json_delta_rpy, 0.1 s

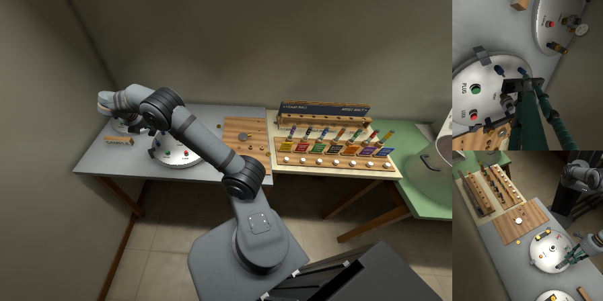R 738 147 164, 48 -30 -83, 81 52 28, 33. Base. Head -28 51. Camera 7 133 757, 55 -30 -78, -47 -88 0

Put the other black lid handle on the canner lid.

{"arm": {"position": {"x": 0.2, "y": 0.0, "z": -9.1}, "grip": 0.19}}
